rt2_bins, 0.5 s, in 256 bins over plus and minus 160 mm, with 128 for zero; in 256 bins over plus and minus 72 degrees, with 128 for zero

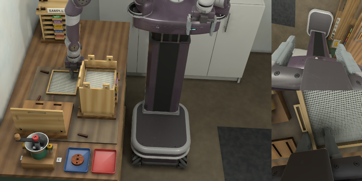R 205 -514 30, 0 1 -100, 0 -100 -1, 34. L 273 86 413, 0 0 -100, 0 -100 0, 94. Base. Camera 1657 -195 1457, -69 0 -72, -3 100 3

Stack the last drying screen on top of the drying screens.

0 131 120 145 129 127 128 163 128 128 128 128 128 128 0 128 128 128
